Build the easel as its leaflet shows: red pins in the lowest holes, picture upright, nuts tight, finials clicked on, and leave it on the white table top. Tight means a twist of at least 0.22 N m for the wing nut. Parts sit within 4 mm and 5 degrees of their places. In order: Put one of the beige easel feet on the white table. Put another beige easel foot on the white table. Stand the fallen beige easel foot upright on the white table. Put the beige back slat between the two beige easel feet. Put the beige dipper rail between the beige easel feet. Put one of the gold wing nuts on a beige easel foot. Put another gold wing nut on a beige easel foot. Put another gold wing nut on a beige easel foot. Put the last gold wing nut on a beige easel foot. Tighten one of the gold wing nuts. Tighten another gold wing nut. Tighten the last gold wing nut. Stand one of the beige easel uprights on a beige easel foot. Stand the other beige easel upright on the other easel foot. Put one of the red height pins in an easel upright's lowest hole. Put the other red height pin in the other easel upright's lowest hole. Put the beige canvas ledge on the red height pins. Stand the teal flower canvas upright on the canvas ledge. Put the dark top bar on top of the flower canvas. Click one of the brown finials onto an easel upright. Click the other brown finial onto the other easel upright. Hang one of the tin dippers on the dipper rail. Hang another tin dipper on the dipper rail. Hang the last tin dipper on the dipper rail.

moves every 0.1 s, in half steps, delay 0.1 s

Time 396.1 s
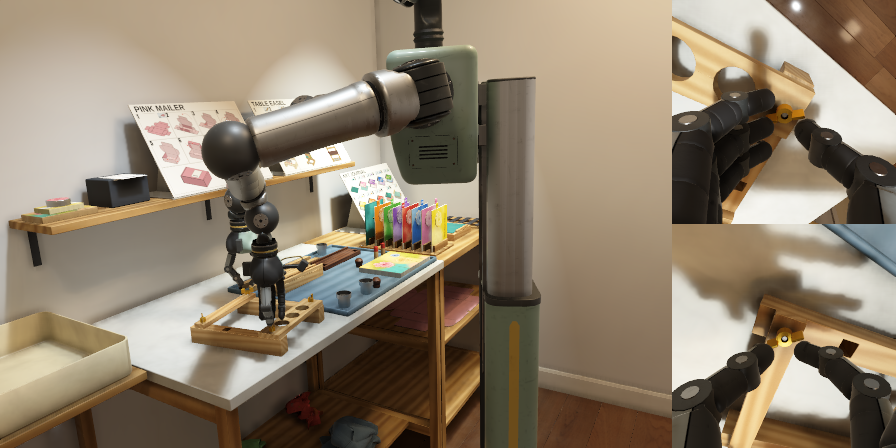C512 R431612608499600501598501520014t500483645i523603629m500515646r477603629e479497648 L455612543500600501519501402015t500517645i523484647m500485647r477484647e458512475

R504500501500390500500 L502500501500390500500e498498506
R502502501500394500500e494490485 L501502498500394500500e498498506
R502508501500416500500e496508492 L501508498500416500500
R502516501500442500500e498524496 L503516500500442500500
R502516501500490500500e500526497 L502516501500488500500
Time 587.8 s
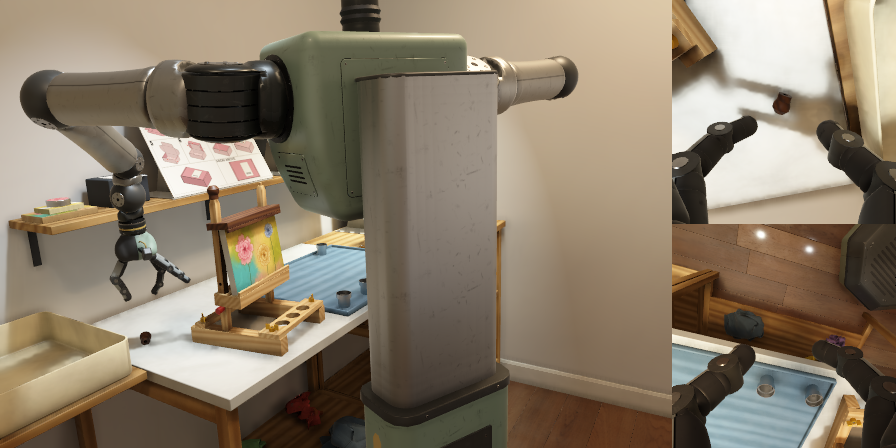C512 R566575603500600501475501403043t500469645i523602629m500529646r477602629e627487567 L377598558498599512415505448042t500534645i523397629m500474646r477397629e381489486

L481558538499524502500t500496500
L485566529492528504500i500498498e540558566
L489568522492524504500t500499500i500498498r500498498e542568560
L493564512493516502500r500498498e542566550
L495550504496510502500e533552535
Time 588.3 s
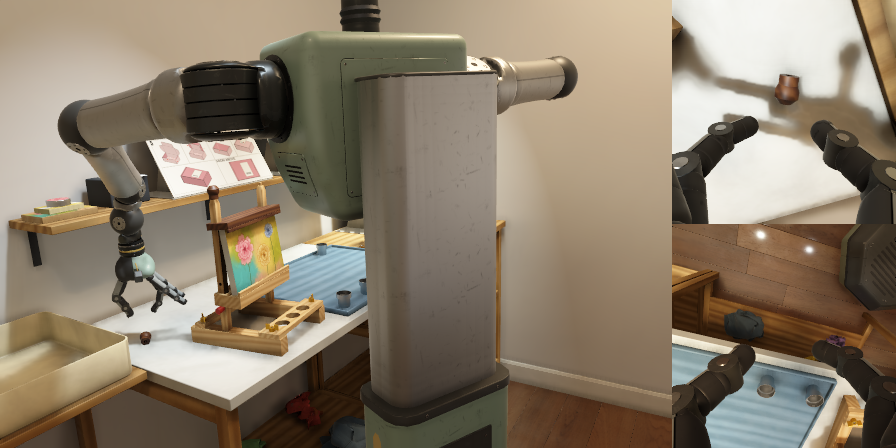C512 R566576604500600501475501403043t500469645i523602629m500529646r477602629e627487567 L372615567499600508406502467040t500530645i523401632m500472647r477401633e391504501

L498534499
L500518497r500498498
Li500497498
L500500497500500500500
Li500496496r500497498
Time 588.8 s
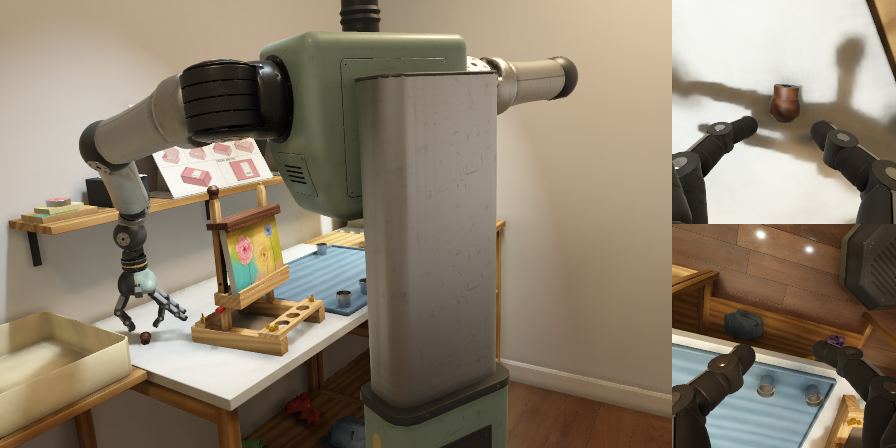C512 R566576604500600501475501403043t500469645i523602629m500529646r477602629e627487567 L372622568498600507405501470040t500530645i523400632m500472647r477403634e393508503

hold
Li500498498r500496497
Lr500496496
L498498496
L496498495r500496497
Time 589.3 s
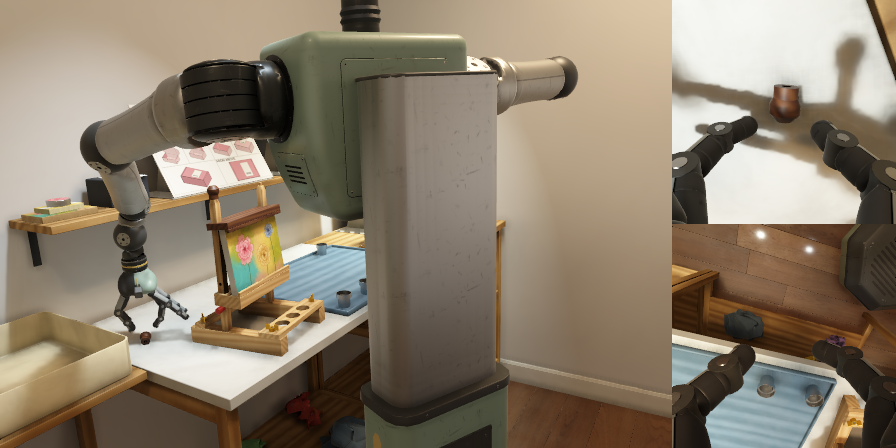C512 R566576604500600501475501403043t500469645i523602629m500529646r477602629e627487567 L372622568499600506405501470040t500530645i523397629m500472647r477401632e393508503

hold
L501498496r500497497
hold
hold
L502516497
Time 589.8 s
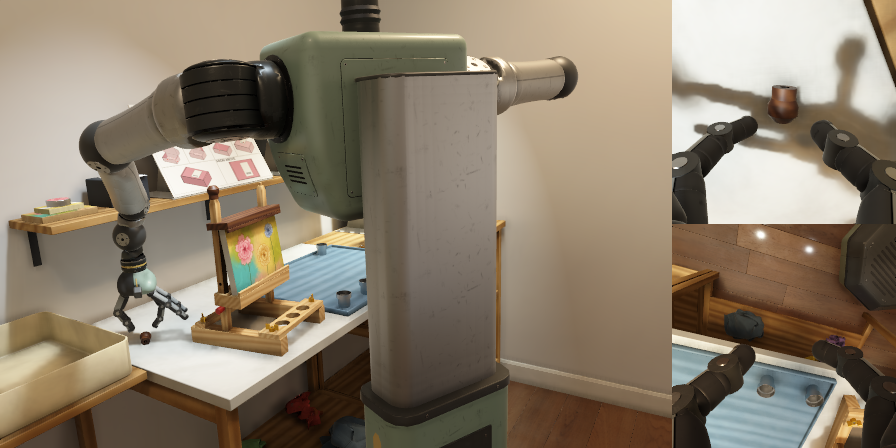C512 R566576604500600501475501403043t500469645i523602629m500529646r477602629e627487567 L372622568499600506405501470040t500530645i523397629m500472647r477398629e393508503

L504534498499502502500
L504536498
L503524500
L502512497
hold
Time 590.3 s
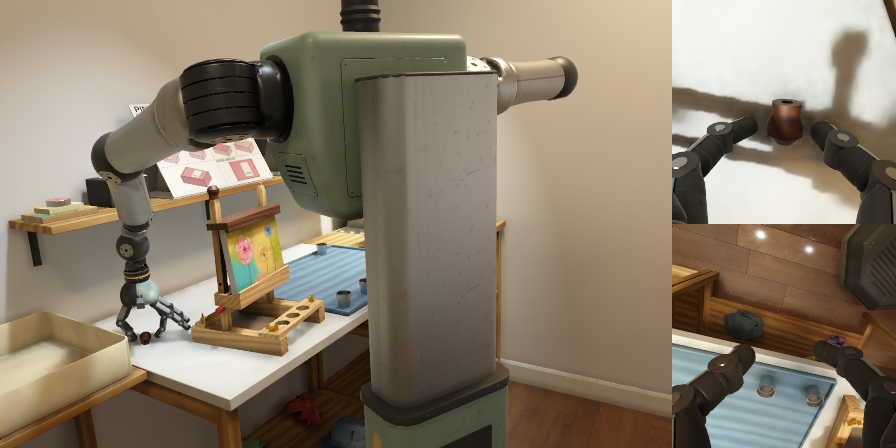C512 R566576604500600501475501403043t500469645i523602629m500529646r477602629e627487567 L372629568498600506404500471040t500530645i523397629m500472647r477398629e397514505

L501498496
hold
Lt500499500m500502500
Lt500495500m500505500
Lt500492500m500509500
Lt500490500m500505500
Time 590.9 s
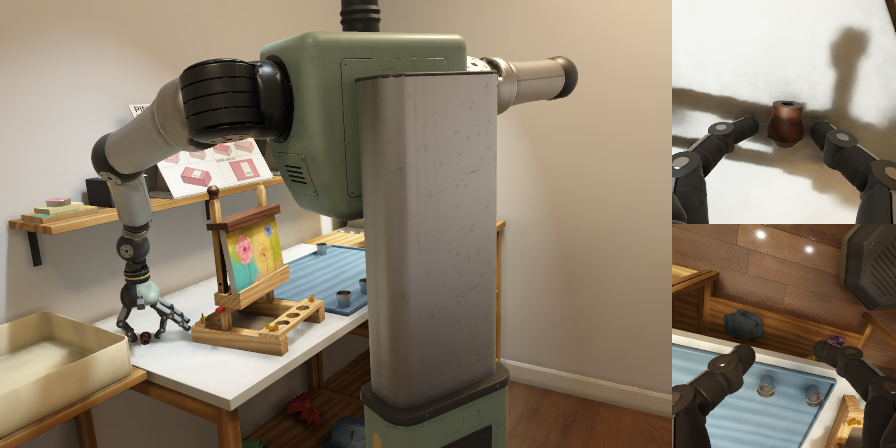C512 R566576604500600501475501403043t500469645i523602629m500529646r477602629e627487567 L372629568498600506404500471037t500528645i523397629m500474647r477398629e397514505

Lt500495500m500505500
Lt500495500m500504500
Lt500491496i500503502m500518493r500502502
Lt500480491i500506505m500533483r500506505
Lt500475488i500506505m500538478r500506505
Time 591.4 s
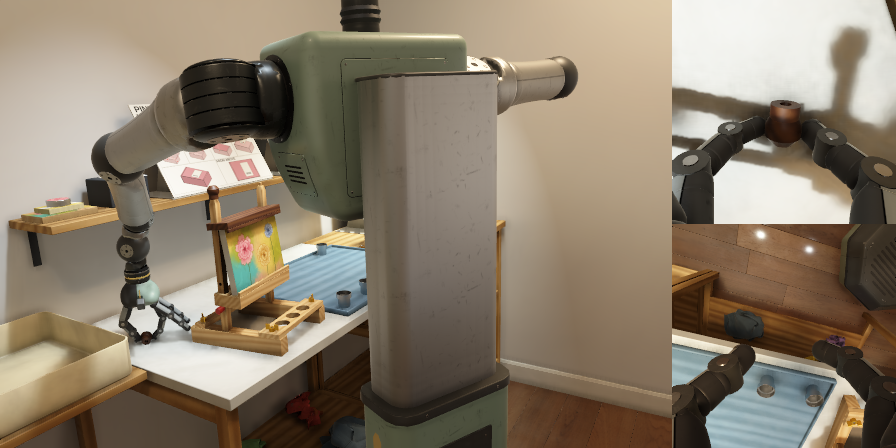C512 R566576604500600501475501403043t500469645i523602629m500529646r477602629e627487567 L372629568498600506404500471022t500521645i523399630m500481646r477398630e397514505

Lt500477489i500506505m500535481r500506505
L500494497t500476489i500506505m500537480r500506505
L500474497t500476489i500507505r500507505
L500450497502500501500t500475489i500507504m500538479r500507505
L500422497506496502500i500507504r500506504
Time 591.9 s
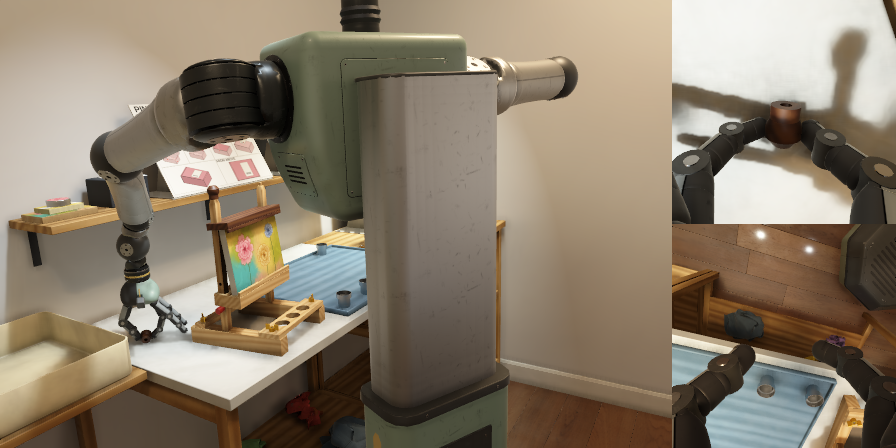C512 R566576604500600501475501403043t500469645i523602629m500529646r477602629e627487567 L372626568498600506404500471021t500520644i523409638m500481646r477409638e394510503

L501404496512492504500i500507504r500506503
L501388496522486511500t500476489i500507504r500504502
L504378498534478518500i500507504r500504502
L506374499540474520500i500506503r500505502
L506372502540474520500
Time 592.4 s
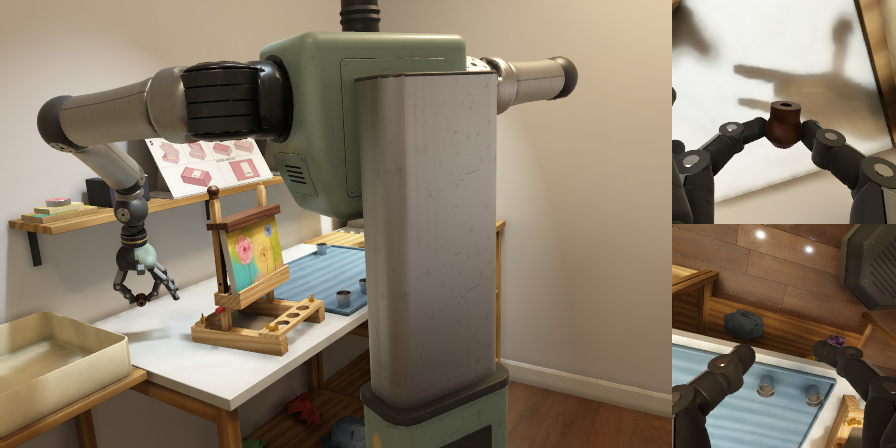C512 R566576604500600501475501403043t500469645i523602629m500529646r477602629e627487567 L372597568484596525410497458021t500520644i523419644m500481646r477416642e379492481

L508374503540476520500r500504502
L510376507539478522500r500503501
L519378515532494524500
L532380524524512528500e500462493
L541386529516524532500e505458506
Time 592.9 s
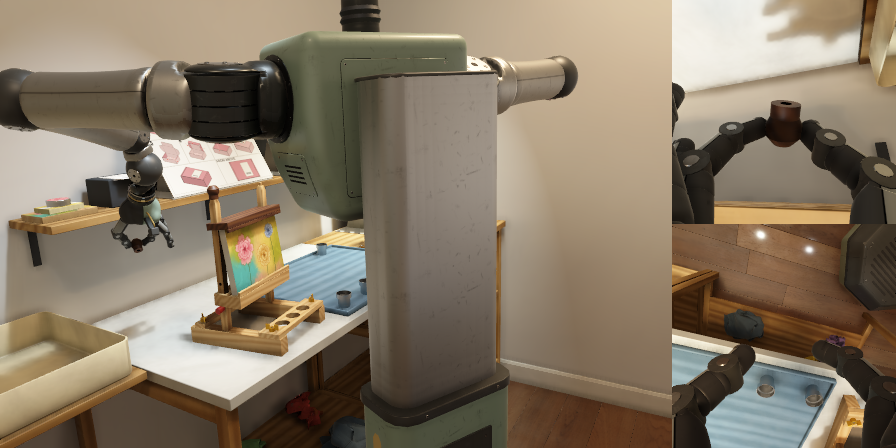C512 R566576604500600501475501403043t500469645i523602629m500529646r477602629e627487567 L375562572461576552417496444021t500520644i523422645m500481646r477422645e375483468

L547392534509532534500e509458512
L552394540510532536500e511460518
L557400544512530534500e513464525
L566414553514524531500e520466546
L575424563518518529500e529470567
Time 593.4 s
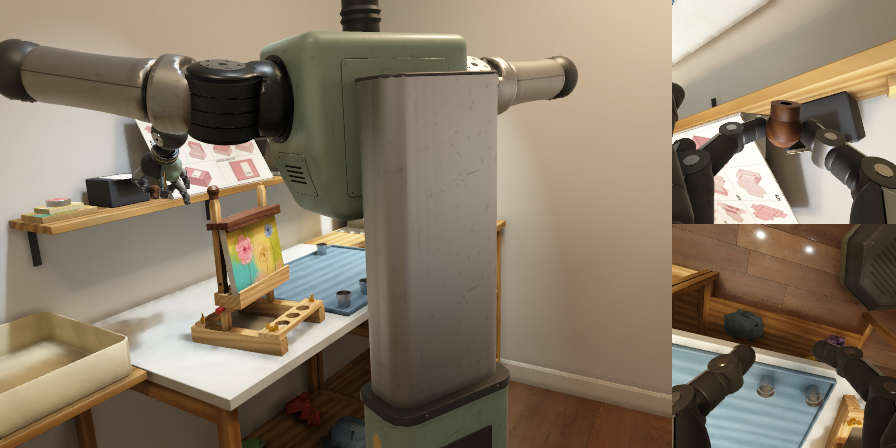C512 R566576604500600501475501403043t500469645i523602629m500529646r477602629e627487567 L387536581456558569410475464021t500520644i523422645m500481646r477422645e378474471

L580430566519514527500e536474578
L583434566521512526500e542476580
L592446558524510518500e545484577
L598464542525510507500e541500569
L608496517527508488500e533524563
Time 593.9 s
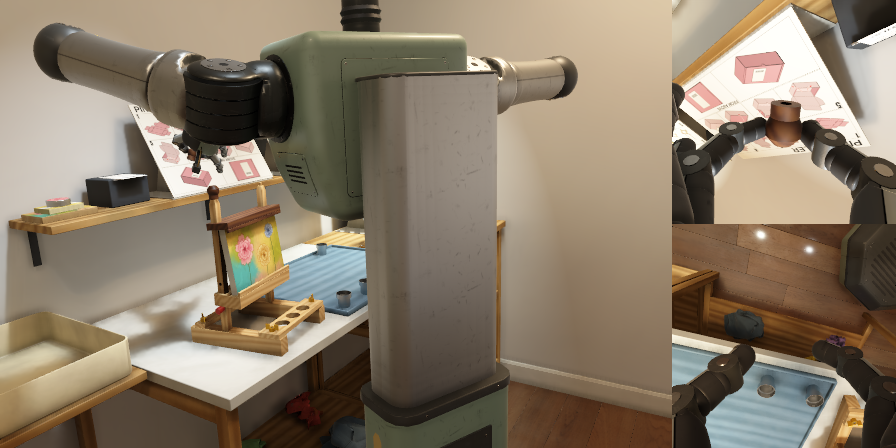C512 R566576604500600501475501403043t500469645i523602629m500529646r477602629e627487567 L410517600456533583414459470021t500520644i523422645m500481646r477422645e388466491

L613524493530506470500
L612538485530506465500
L605542485527506465500
L584546486521504473500
L558548487515504481500
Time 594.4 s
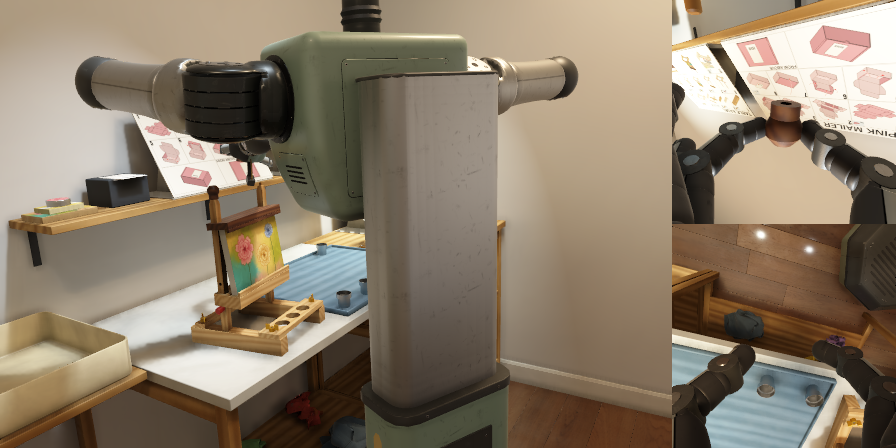C512 R566576604500600501475501403043t500469645i523602629m500529646r477602629e627487567 L442524601468518593405492469021t500520644i523422645m500481646r477422645e396485508

L532540491508502489500
L513528493
L502516494
L498502496500502500500
hold
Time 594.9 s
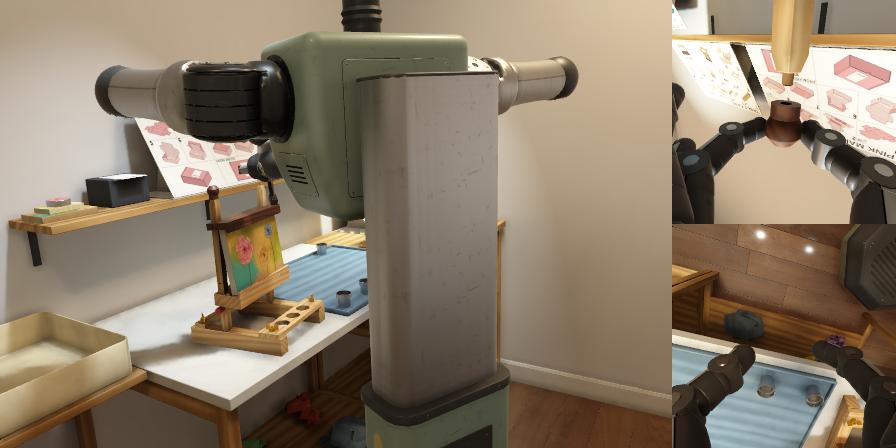C512 R566576604500600501475501403043t500469645i523602629m500529646r477602629e627487567 L448533600470516594405500469021t500520644i523422645m500481646r477422645e400481512

hold
hold
hold
L501500496t500473486m500541475
L501506496t500472486m500542474
L501508496m500543474
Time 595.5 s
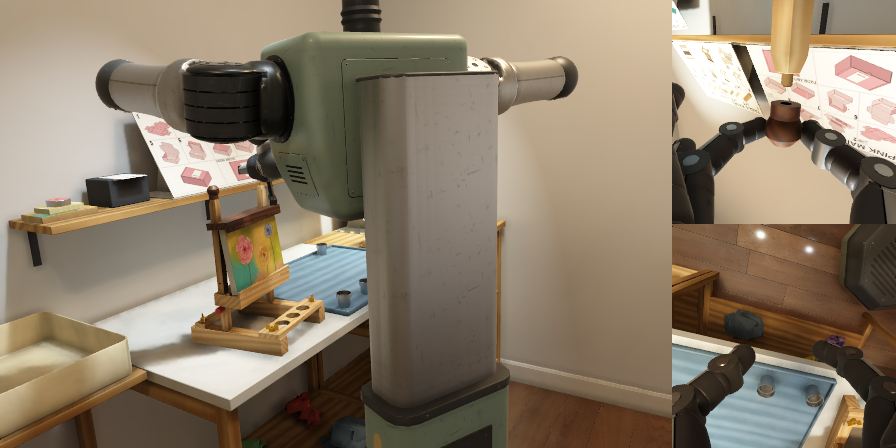C512 R566576604500600501475501403043t500469645i523602629m500529646r477602629e627487567 L449533600470516594405500470021t500520644i523422645m500481646r477422645e401481512

L501508496
L502510494
L501510496
L501508496
L501508496
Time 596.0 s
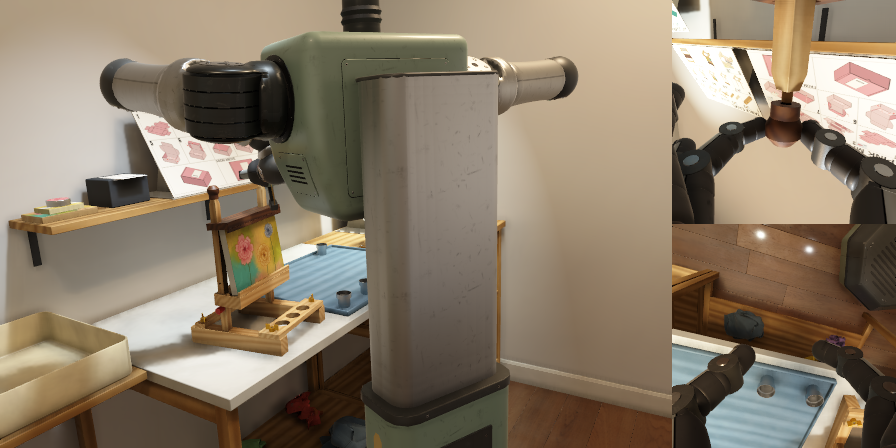C512 R566576604500600501475501403043t500469645i523602629m500529646r477602629e627487567 L449536600470516594405500470021t500520644i523422645m500481646r477422645e402480513

L499510494
L500508497
L500508497
L501512496
L501518496
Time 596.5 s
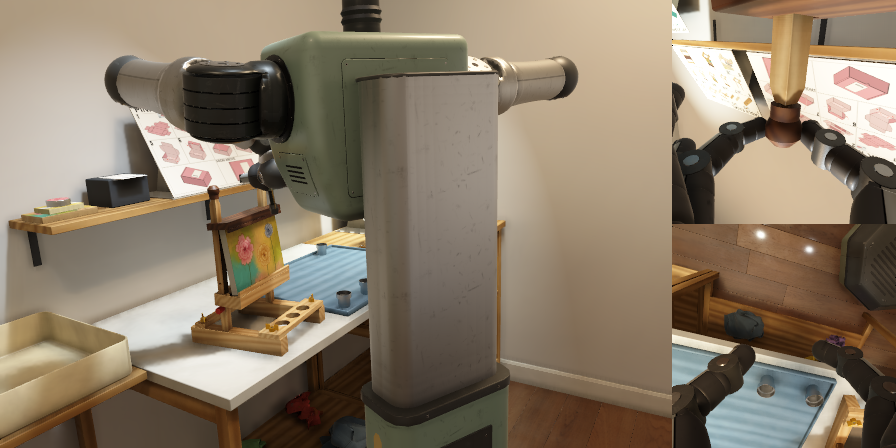C512 R566575604500600501475501403043t500469645i523602629m500529646r477602629e627487567 L449538600470515594405500470021t500520644i523422645m500481646r477422645e404479515

L498520496
L498520496
hold
hold
L498500499500500500500
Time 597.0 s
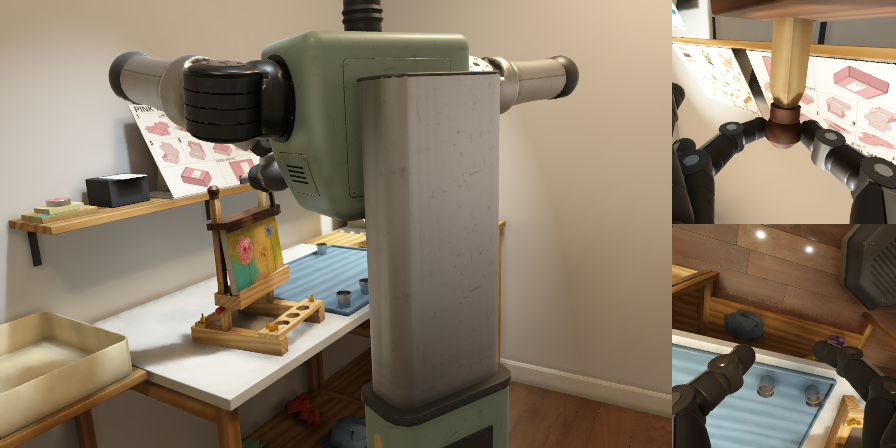C512 R566576603500600501475501403043t500469645i523602629m500529646r477602629e627487567 L449538600470514594405500470021t500520644i523422645m500481646r477422645e405477516

L498500499
hold
hold
hold
hold
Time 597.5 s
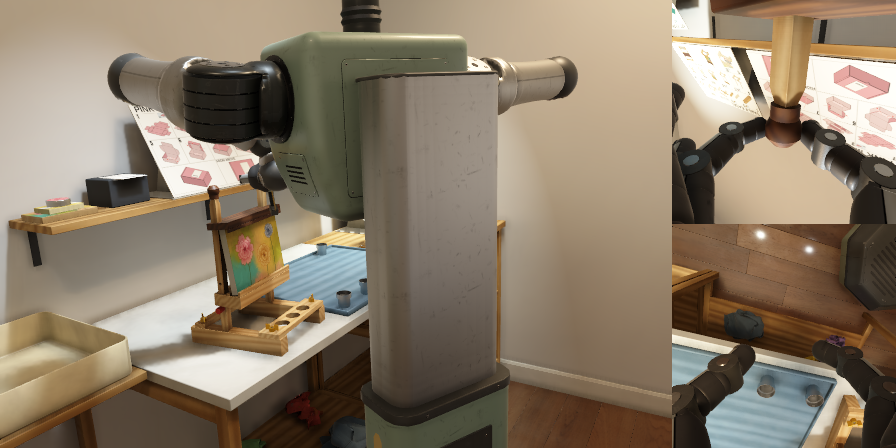C512 R566576604500600501475501403043t500469645i523602629m500529646r477602629e627487567 L449538600470514594405501470021t500520644i523422645m500481646r477422645e405478516

hold
L500498497
hold
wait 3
Rt500497500m500504500 Lt500484494m500526489
Rt500494500m500506500 Lt500498500m500503500
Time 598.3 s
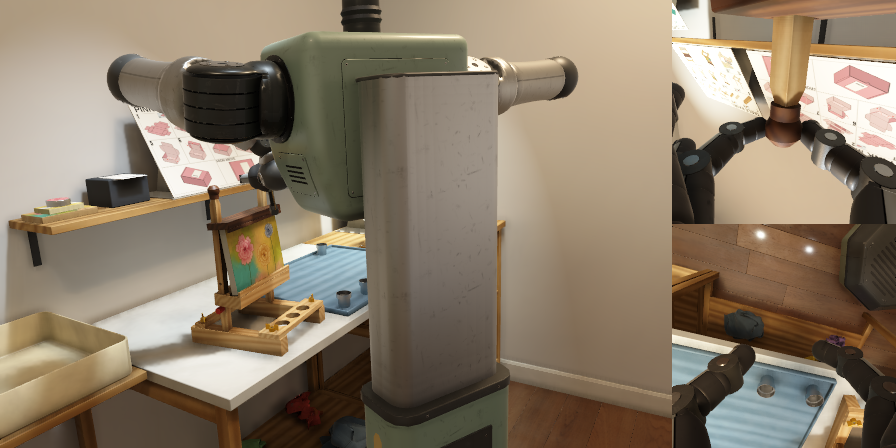C512 R566576604500600501475501403043t500469645i523602629m500529646r477602629e627487567 L449538600470514594405500470021t500520644i523422645m500481646r477422645e405478515

Rm500506500 Lt500501500m500500501
Lm500500499
Lt500500499m500500499
Lt500500499m500500499
Lt500504500i500498499m500496500r500498499
Lt500510500i500488493m500491500r500488494
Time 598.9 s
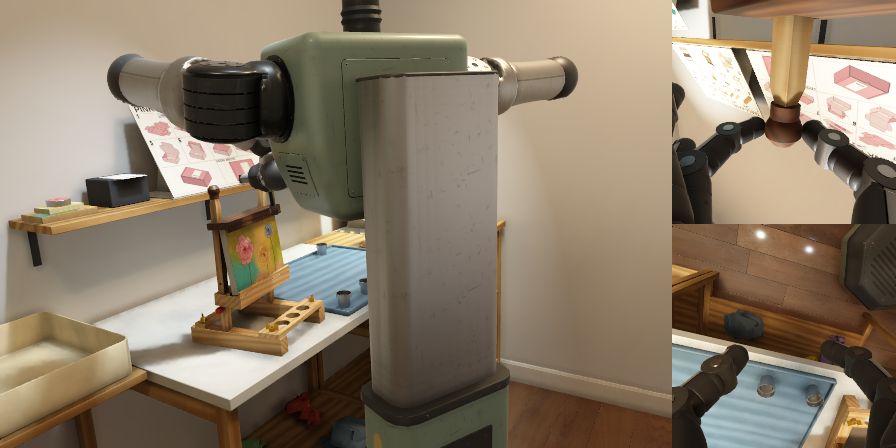C512 R566576604500600501475501403054t500463645i523602629m500535646r477602629e627487567 L449538601470514594405500470027t500523644i523422645m500478646r477422645e405478515

Lt500510501i500486492m500491500r500486492
Lt500506501i500486492m500495500r500484490
Li500489493r500486490
Li500490492r500489493
R492504501500494500500 L503498487i500493494
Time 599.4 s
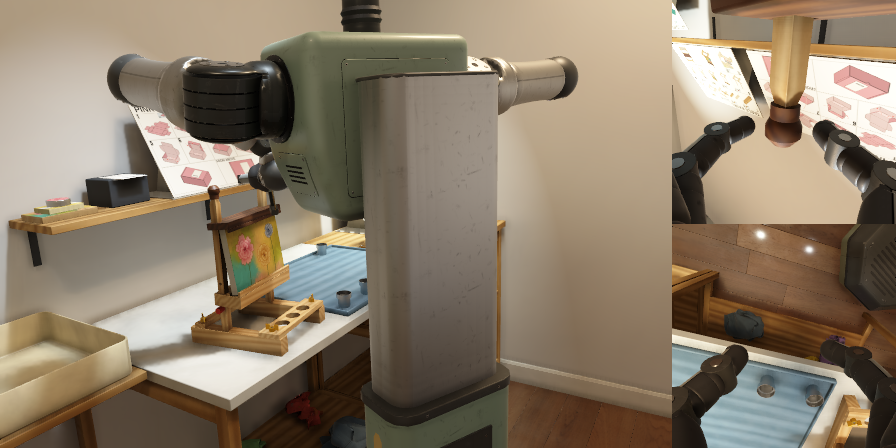C512 R566576604500600501475501403054t500463645i523602629m500535646r477602629e627487567 L449538601470514594405500470044t500531645i523402633m500470646r477401632e405478515

R473514512500482500500 L510494470498500499500r500497498
R451526525500466500500e450482550 L507476465496500499500
R428540538500450500500e421480568 L487448477493504500500
R411550548500438500500e402490576 L468426503488508499500
R403554554502434501500e391504573 L452414534481510498500
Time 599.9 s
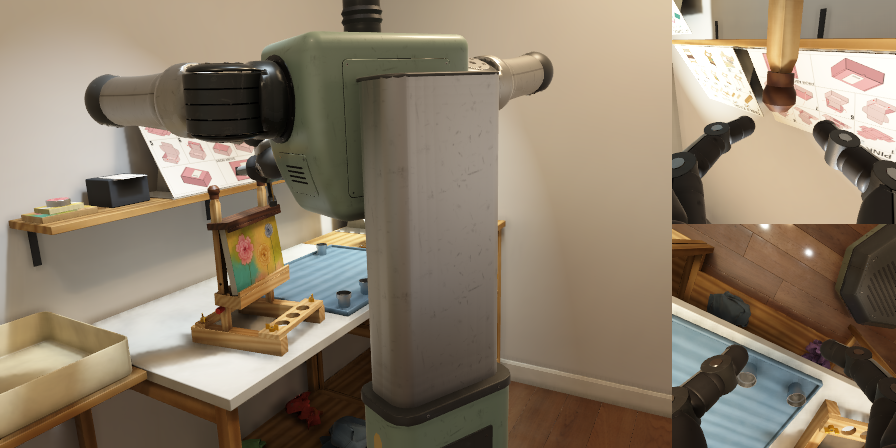C512 R554583611500600500506500400055t500463645i523602629m500535646r477602629e616483577 L448531596472519594404499472044t500532645i523398630m500470646r477398629e396487508

R402558553502432501500e390522565 L437414550473512499500e474392435
R402558553502430501500e385528555 L423414545468516503500e475402428
R403558552502432501500e379526546 L412432516463518512500e473434424
R406554551503436502500 L398466475457518523500e474456425
R417552542502444501500 L392492447453518532500e479466431
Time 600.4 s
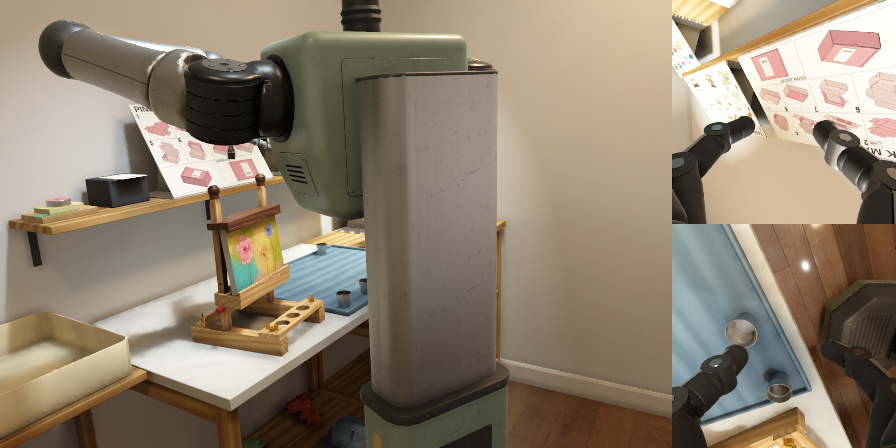C512 R524601627499600500569500427055t500463645i523602629m500535646r477602629e579489595 L425511603481547586402483488044t500532645i523398630m500470646r477398630e386463486

R443554529503460500500 L393504436454518538500e485474443
R468550519503476500500 L400510434455518536500e491478453
R488540509502488501500 L405514430456518534500
R500524503 L415524423460520530500
R503508500 L433540413464522520500
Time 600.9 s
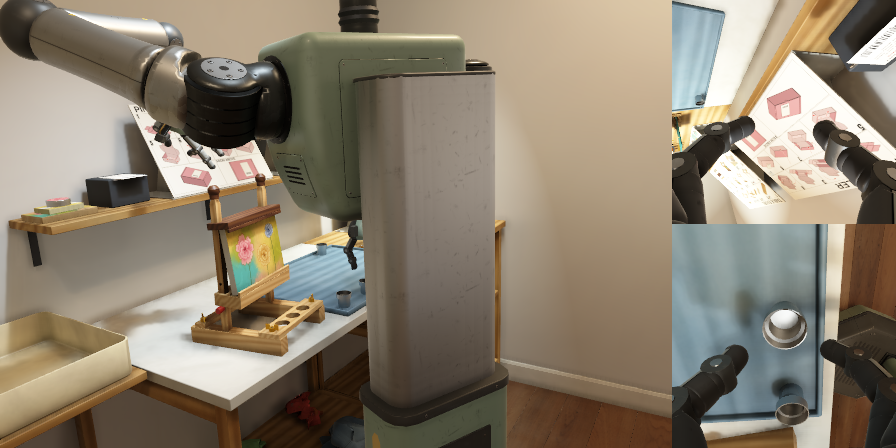C512 R515614632500600500583500444055t500463645i523602629m500535646r477602629e564496597 L397515585476572565413454519044t500532645i523398630m500470646r477398630e382458470

L444554405472524511500
L457562402476524505500e476532429
L464566399477524500500e480534427
R501498498 L467564402478524499500e485538428
L468564403478524499500
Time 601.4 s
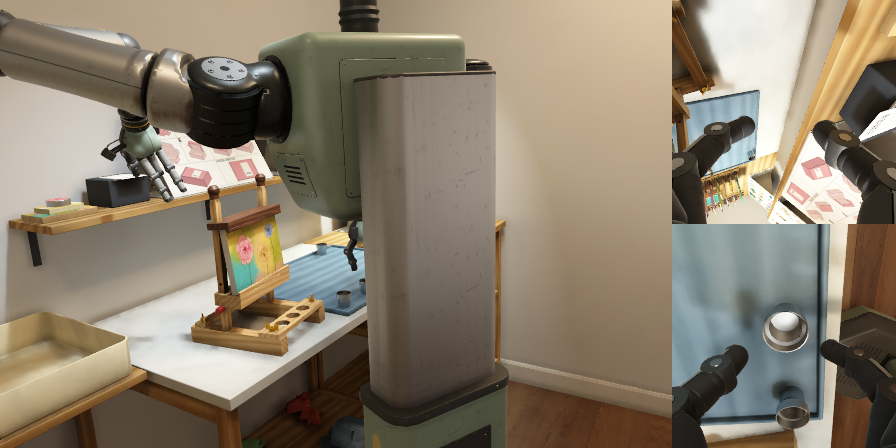C512 R515614632499600500583501444055t500463645i523602629m500535646r477602629e565496597 L385533558485585551424457548044t500532645i523398630m500470646r477398630e376467449

L468564403478524499500
L470566401478524499500
L474566402476522499500
L480568401473520499500
L488568400468518499500
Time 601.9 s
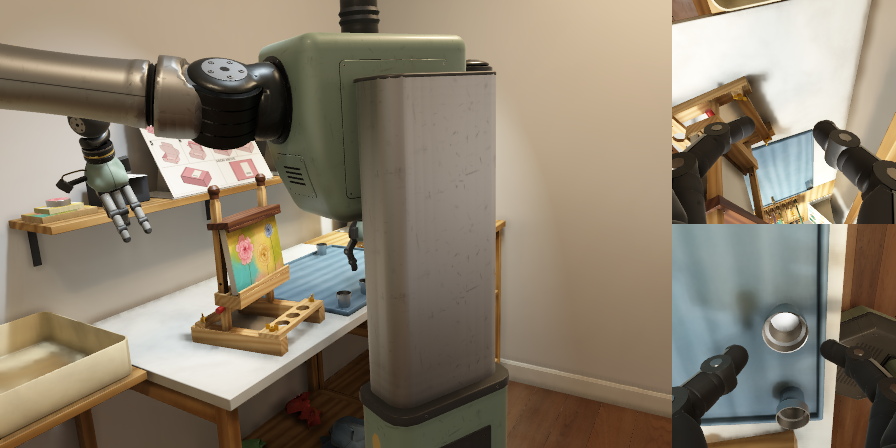C512 R515614632499600500583501444055t500463645i523602629m500535646r477602629e565497597 L377552531496594533436472572044t500532645i523398630m500470646r477398630e376478433

L496566404468516499500e500510490
L499562409468514499500
L499556419472512501500
L499548432476512499500
L500536447481510498500
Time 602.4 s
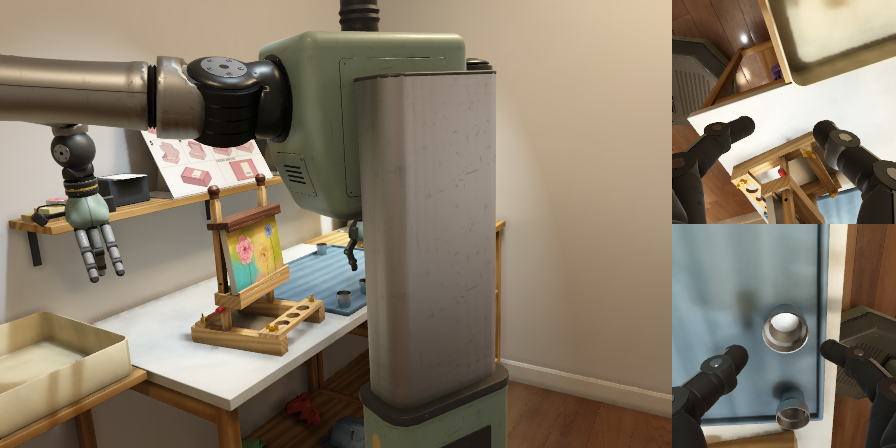C512 R515614632499600500583501444055t500463645i523602629m500535646r477602629e564496597 L375569507500600507447494584044t500532645i523398630m500470646r477398630e376482430

L501524463487506500500
L501512478493502502500
L502504491
L502500497
hold
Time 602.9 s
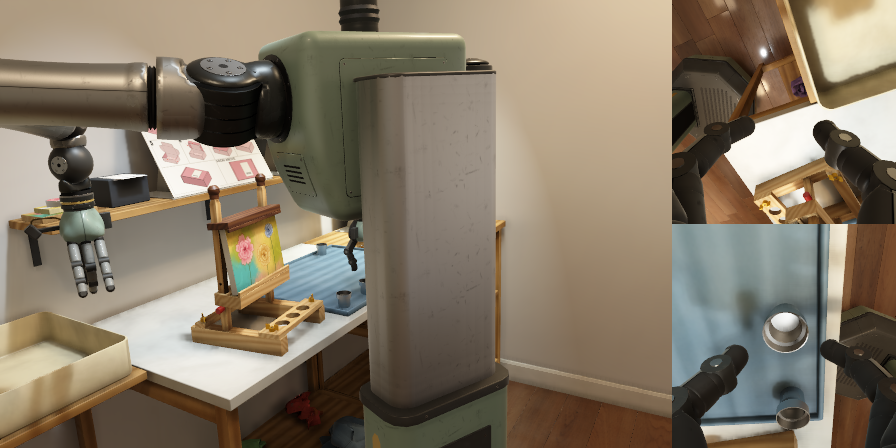C512 R515614632499600500583501444055t500463645i523602629m500535646r477602629e564496597 L375572502500600501449499586044t500532645i523398630m500470646r477398630e376483430

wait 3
R504500498 L503498500
hold
hold
L503498500
hold
R501500498
R503516500
R503536500
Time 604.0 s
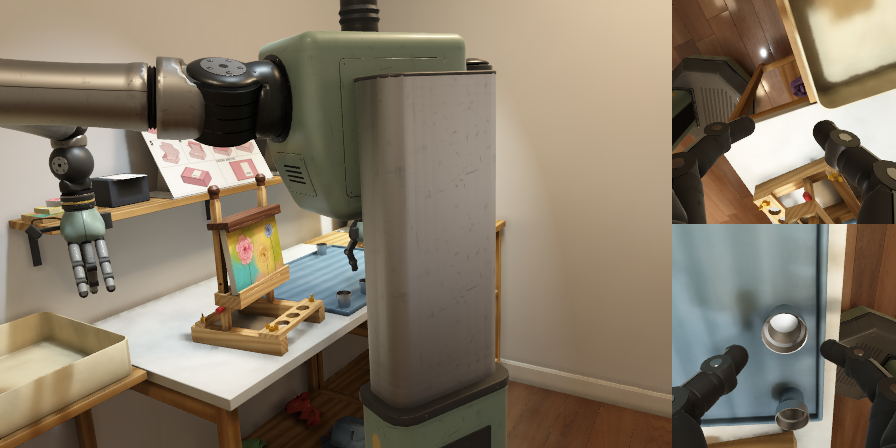C512 R515614632499600500583501444055t500463645i523602629m500535646r477602629e564497597 L375572502500600501449499586044t500532645i523398630m500470646r477398630e376483430

R503540500
R500530500e490536497
R503516500e497526498
Re498512499
hold
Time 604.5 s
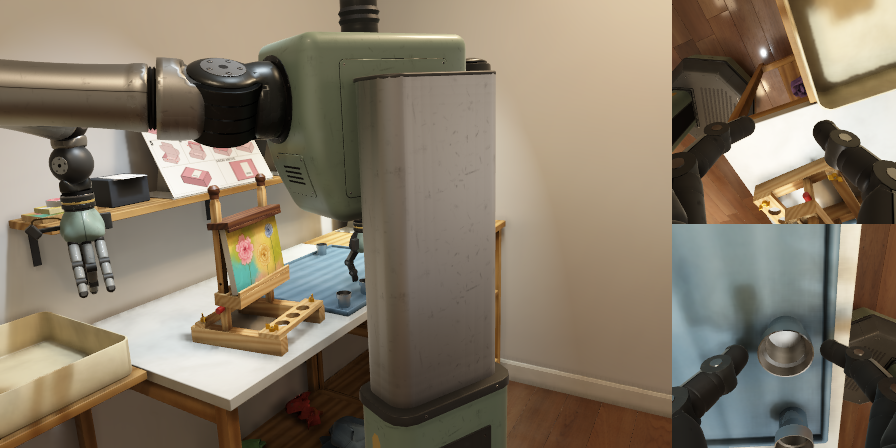C512 R515622633499600500583501444055t500463645i523602629m500535646r477602629e563504596 L375573502500600501449499586044t500532645i523398630m500470646r477398630e376483430

hold
Rt500501500m500499500
Rt500505500m500495500
hold
Rt500505500m500495500
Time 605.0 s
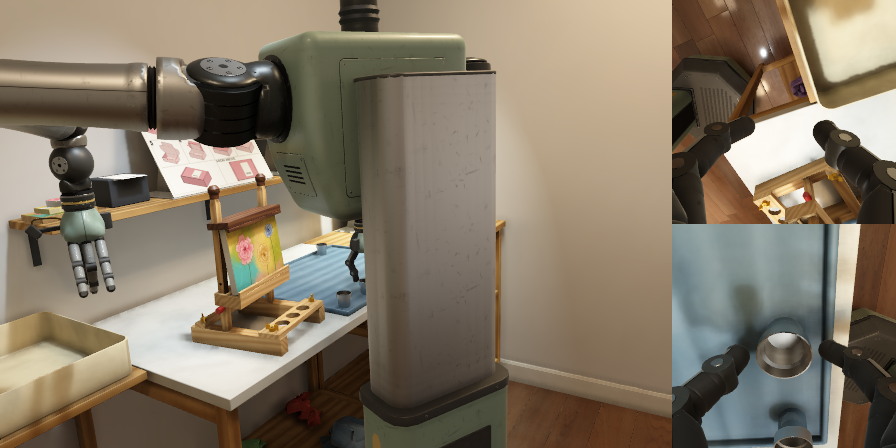C512 R515622632499600500583501444050t500465645i523602629m500533646r477602629e563504596 L375573502500600501449499586044t500532645i523398630m500470646r477398630e376483430

R501498498t500505500m500495500
Rt500505500m500495500
Rt500505500m500495500
Rt500501500m500499500
Rt500504499i500498501m500493498r500499501
Rt500508498i500494505m500487496r500494505
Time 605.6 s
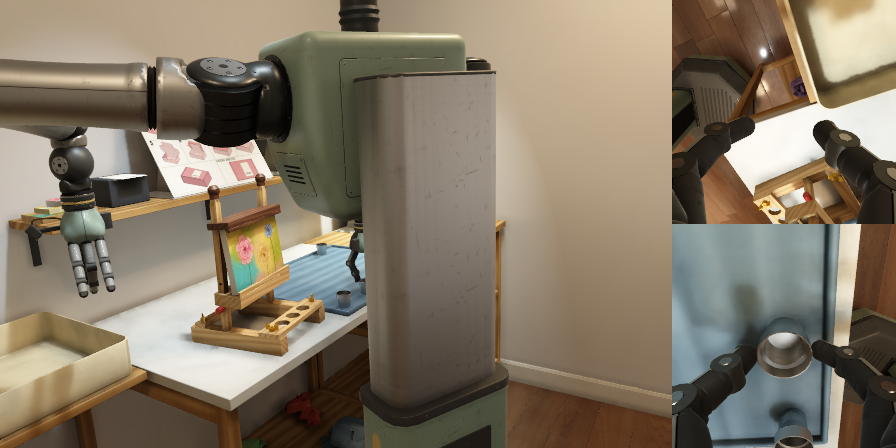C512 R515622632499600500583501444040t500470645i523602629m500528647r477602629e563504596 L375572502500600501449499586044t500532645i523398630m500470646r477398630e376483430

Rt500510497i500494505m500483495
Rt500510497i500494505r500494505
R501496498t500511497i500494505r500494505
R501478498i500493505m500484496r500493505
R502456497i500493504r500493505
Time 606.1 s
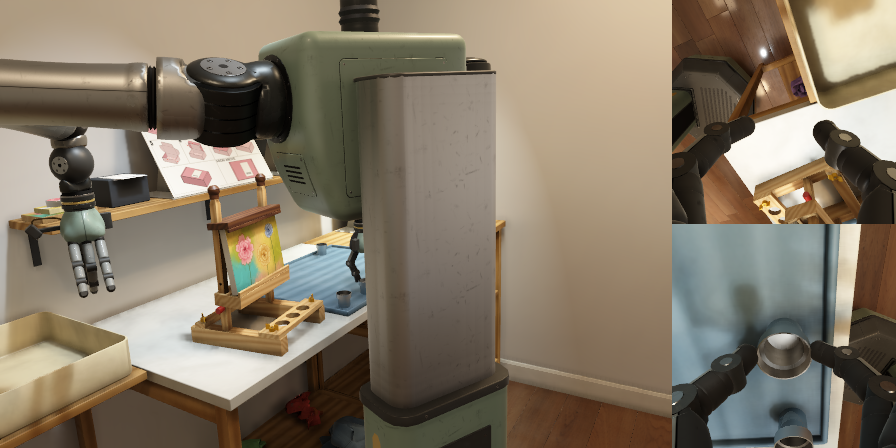C512 R515622632499600500583501444037t500472644i523595636m500526646r477595635e563504596 L375572502500600501449499586044t500532645i523398630m500470646r477398630e376483430

R498438489500502500500i500493504r500493504
R488430476500506500500i500493504r500493504
R468446446500512500500i500493504r500494503
R449470416500520500500i500493504r500494503
R439482398500524500500 L501498498
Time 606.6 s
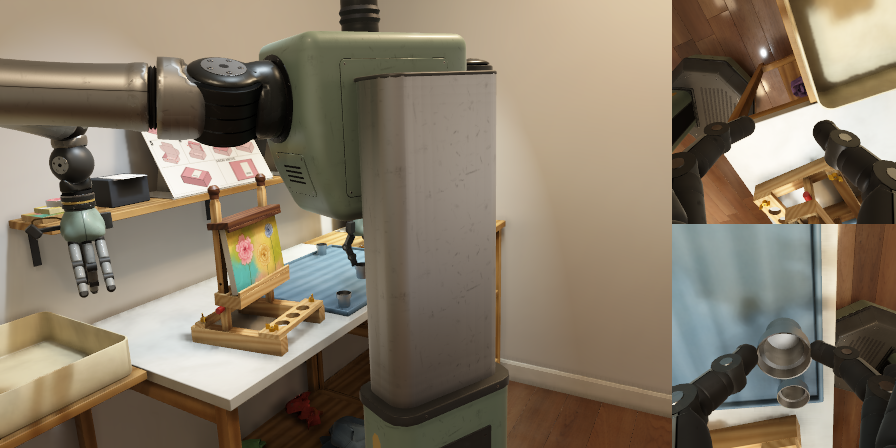C512 R511608627499600501580501440037t500472644i523584642m500526646r477585642e568495596 L375572502500600501449499586044t500532645i523398630m500470646r477398630e376483430

R437484394500524500500i500496502r500495502
R439484395497524500500e462502501
R439484398497524500500e449504501
R439482398500524500500e443506499 Le500490507
R439482398500524500500e438510495
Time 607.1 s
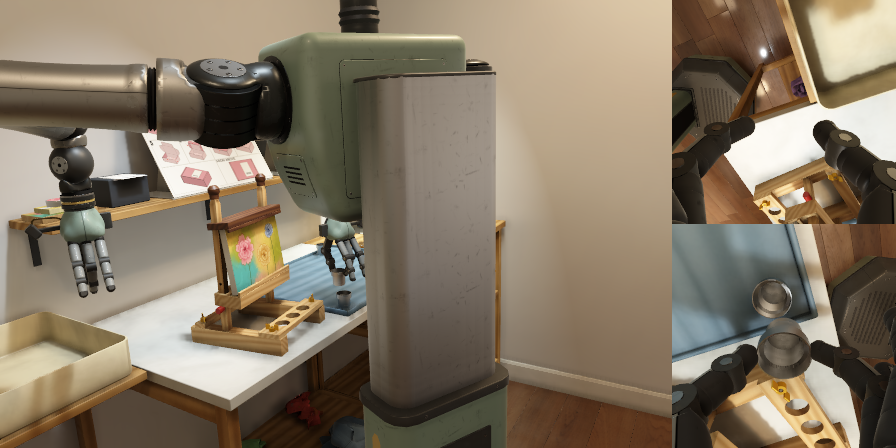C512 R493603596499600501563501422037t500472644i523578645m500526646r477578645e557496597 L375573502500600501449499586044t500532645i523398630m500470646r477398630e376483430

R439484398499526502500e430510492 L503496500500500500500
R442486395497526500500e421512488
R440482397498524499500e419510484
R439484398500524500500e407492477
R439494405500522500500e406488471
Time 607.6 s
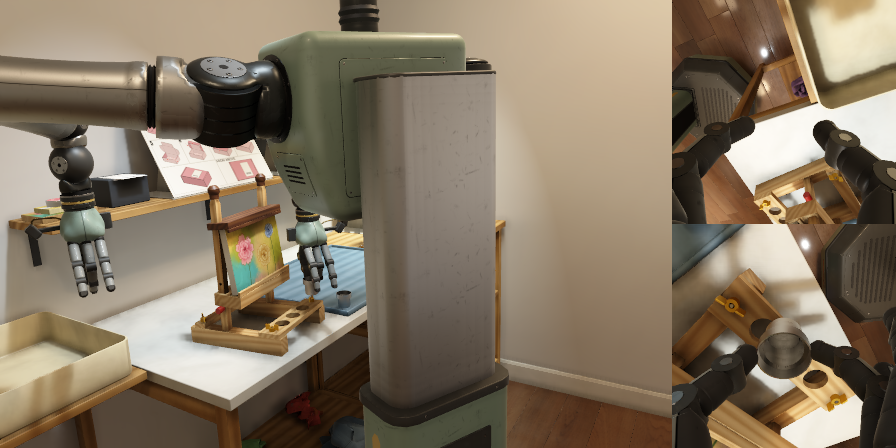C512 R476599568500600500543500410037t500472644i523578645m500526646r477578645e536498593 L375573502500600501449499586044t500532645i523398630m500470646r477398630e376482431

R443506419500520500500e413508466
R456526449499514502500e439528471
R466542479499508502500
R481540498
R490530503
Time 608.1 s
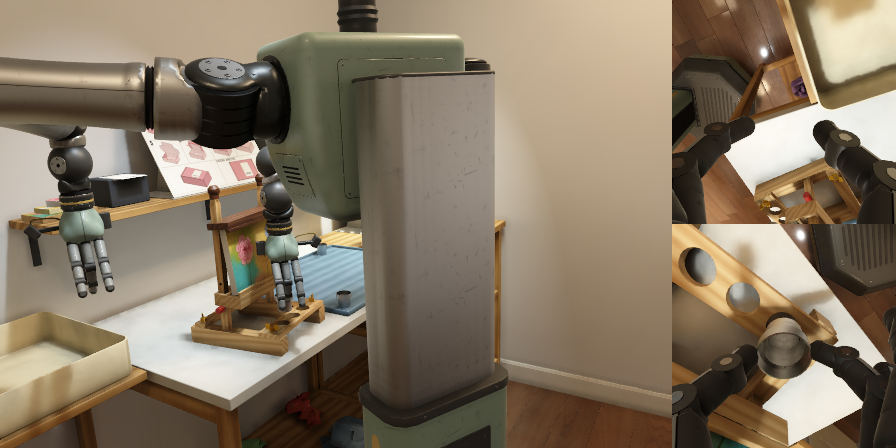C512 R462605553500600500530500405037t500472644i523578645m500526646r477578645e520503586 L375572502500600501449499586044t500532645i523398630m500470646r477398630e376482431

R496514502
R500504500
hold
hold
hold
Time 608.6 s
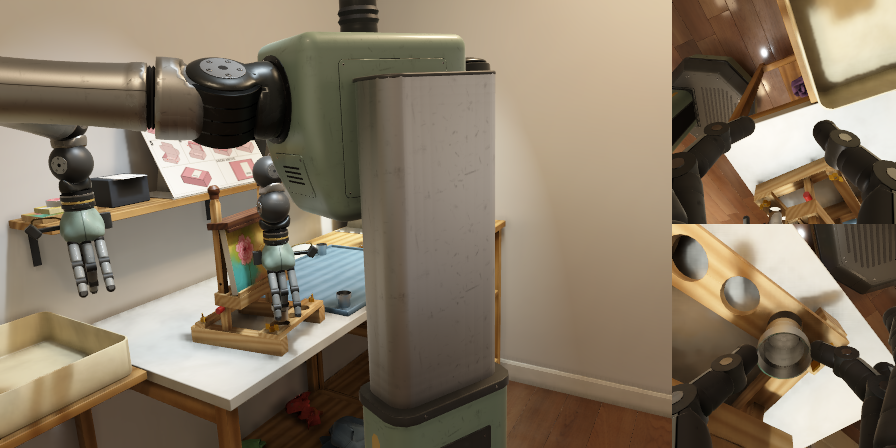C512 R461608553499600500531500405037t500472644i523578645m500526646r477578645e520504585 L375572502500600501449499586044t500532645i523398630m500470646r477398630e376482431

hold
hold
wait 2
R506510499
R507522498 L503498500
R505530496
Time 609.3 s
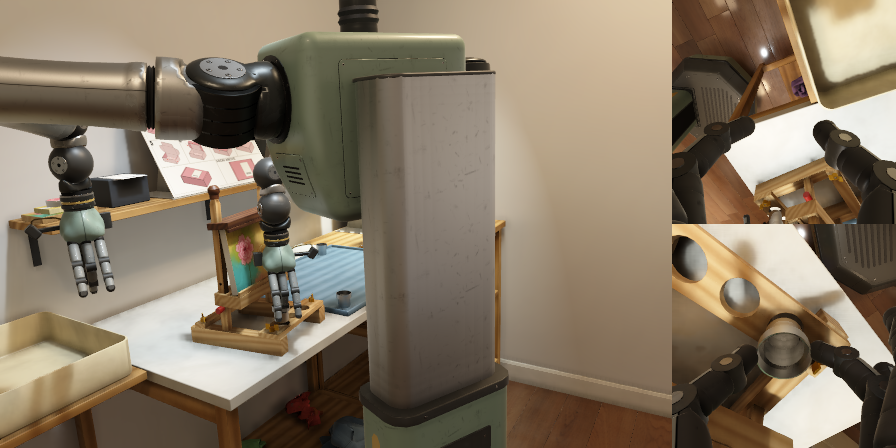C512 R462610554499600500531500405037t500472644i523578645m500526646r477578645e520506585 L375572502500600501449499586044t500532645i523398630m500470646r477398630e376482431

R504530498499500502500
R503524500
R503518500
R503510500
R503502500
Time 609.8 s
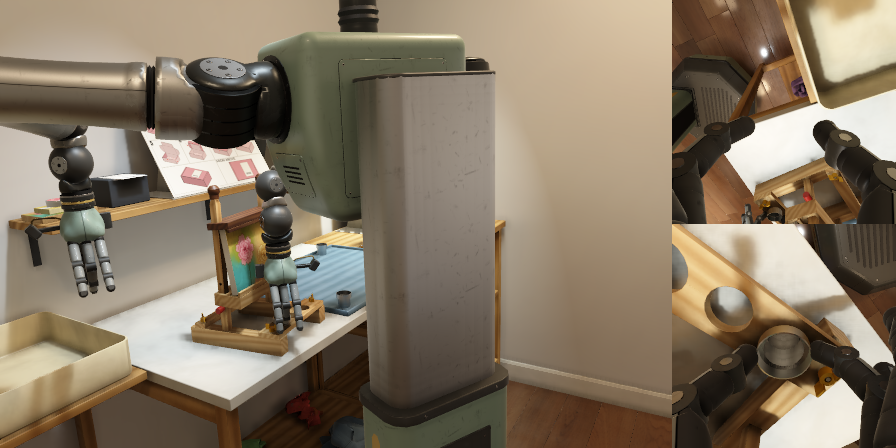C512 R462617553499600499531500405037t500472644i523578645m500526646r477578645e520510584 L375572502500600501449499586044t500532645i523398630m500470646r477398630e376482431

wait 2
Rt500505499m500492498
Rt500499500m500499500
Rm500501500
hold
Rt500499500m500501500
hold
Rt500495500i500502499m500505500r500502499
Rt500493500i500513493m500507500r500512494
Rt500494500i500514492r500517491
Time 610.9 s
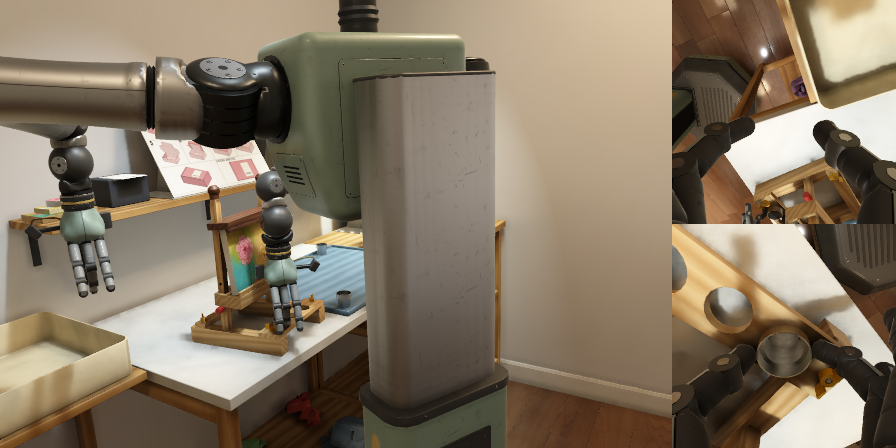C512 R462617553499600500531500405046t500468645i523579645m500531647r477579644e520510584 L375572502500600501449499586044t500532645i523398630m500470646r477398630e376482431

Ri500514492r500516490
Ri500512491r500511492
Ri500510492r500507494
R503488500i500507494r500508493
R503468500
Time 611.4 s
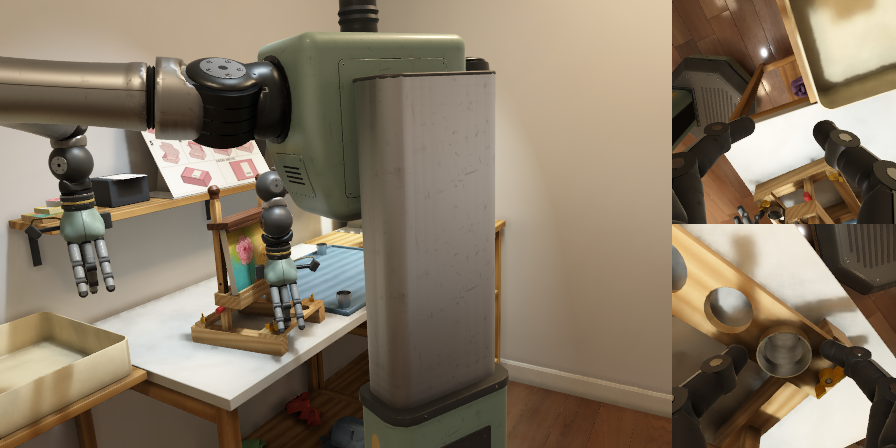C512 R462617553499600500531500405054t500463645i523599632m500535647r477598633e520509584 L375572502500600501449499586044t500532645i523398630m500470646r477398630e376482431

R515450494i500502498
R534442485
R548450504500494500500
R557470541500482500500e554464528
R561488575501472498500
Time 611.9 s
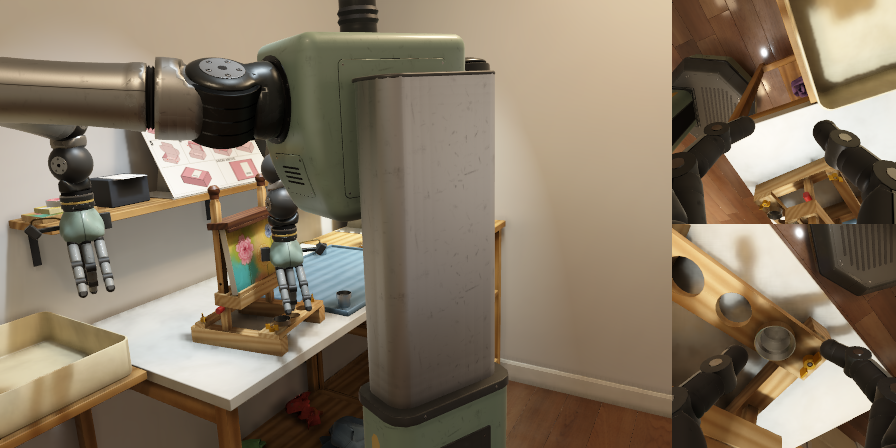C512 R469604554498600500534500406055t500463645i523602629m500535647r477601630e529501590 L375572502500600501449499586044t500532645i523398630m500470646r477398630e376482431

R560498593501468498500
R558504602500466500500
R555504602500466500500
R558504599500466500500
R556504601502466501500
